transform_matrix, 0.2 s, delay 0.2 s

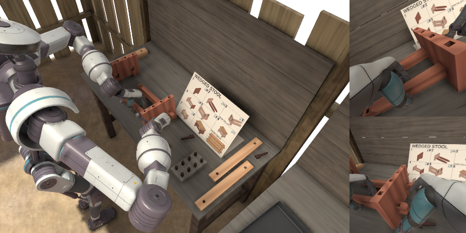R 508 -187 122, 0 52 -86, 100 1 0, 79, tips 21 -8 153, 21 127 153, 9 55 93. L 507 9 69, 1 -14 -99, -100 -4 -1, 42, tips 21 -27 153, 30 -89 155, 5 -89 155. Base. Camera 53 -946 1323, 37 48 -79, 79 -61 0
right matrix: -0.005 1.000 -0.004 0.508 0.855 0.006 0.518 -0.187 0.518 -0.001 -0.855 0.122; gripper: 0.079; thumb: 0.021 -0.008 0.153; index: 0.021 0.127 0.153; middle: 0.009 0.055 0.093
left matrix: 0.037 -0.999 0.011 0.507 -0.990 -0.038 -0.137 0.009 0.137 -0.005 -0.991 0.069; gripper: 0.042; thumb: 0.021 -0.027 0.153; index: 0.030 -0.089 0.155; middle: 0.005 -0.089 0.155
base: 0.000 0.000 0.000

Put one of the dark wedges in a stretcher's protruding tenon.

right matrix: -0.077 0.997 -0.024 0.510 0.927 0.080 0.367 -0.223 0.368 0.006 -0.930 0.093; gripper: 0.053; thumb: 0.021 0.011 0.153; index: 0.021 0.111 0.155
left matrix: -0.006 -1.000 0.011 0.507 -0.992 0.004 -0.125 0.009 0.125 -0.012 -0.992 0.108; index: 0.029 -0.088 0.155; middle: 0.006 -0.089 0.155
